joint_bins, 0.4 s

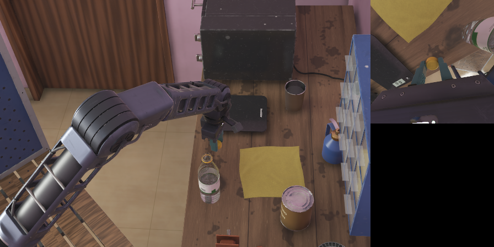R joints -70 41 30 95 -25 50 -95, 137 682 98, 0 0 -100, 43 -91 0, 31. Camera 1025 -17 1513, -55 36 -76, 63 77 -8

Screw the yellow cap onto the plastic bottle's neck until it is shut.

156 106 158 127 133 157 45 1
